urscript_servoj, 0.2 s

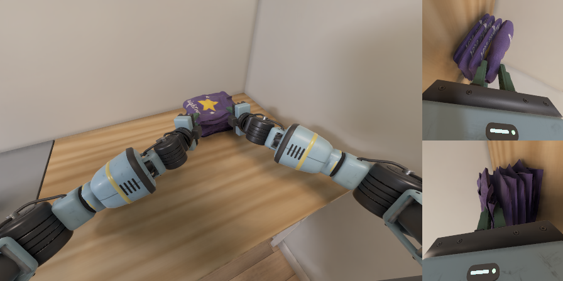R joints 89 30 -69 81 2 -34 -24, 762 -142 76, 93 25 -27, -26 -8 -96, 8. L joints 84 17 -67 89 -9 -45 -14, 697 -6 91, 91 -35 -21, 26 9 96, 26. Torso joints 365. Base. Head -6 45. Camera 210 -8 469, 70 -7 -71, -10 -99 0
servoj([1.5561, 0.5308, -1.2121, 1.4093, 0.0305, -0.5853, -0.4271]) # right
rq_move(237) # right
servoj([1.4591, 0.3043, -1.1743, 1.5463, -0.1597, -0.7849, -0.2493]) # left
rq_move(195) # left
set_torso([0.365])
set_base([0.000, 0.000, 0.0000])
set_head([-0.1050, 0.7864])

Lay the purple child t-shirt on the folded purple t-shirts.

servoj([1.5567, 0.5311, -1.2133, 1.4094, 0.0325, -0.5862, -0.4281]) # right
rq_move(246) # right
servoj([1.4465, 0.3296, -1.1800, 1.5986, -0.1663, -0.8105, -0.2423]) # left
